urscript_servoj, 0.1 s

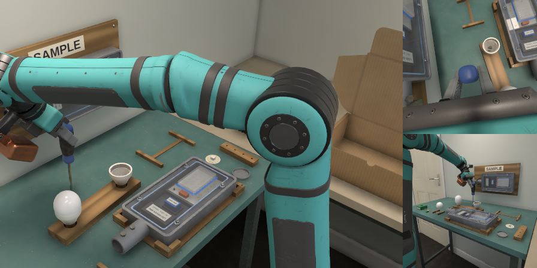R joints -40 5 96 -31 90 -68, 605 302 175, 19 -51 -84, -93 -36 0, 32. Camera -264 468 751, 71 -43 -55, -49 -87 5
servoj([-0.6923, 0.0951, 1.6719, -0.5412, 1.5761, -1.1953])
rq_move(181)

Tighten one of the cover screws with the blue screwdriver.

servoj([-0.6254, 0.0693, 1.6622, -0.3282, 1.5041, -1.2787])
rq_move(184)
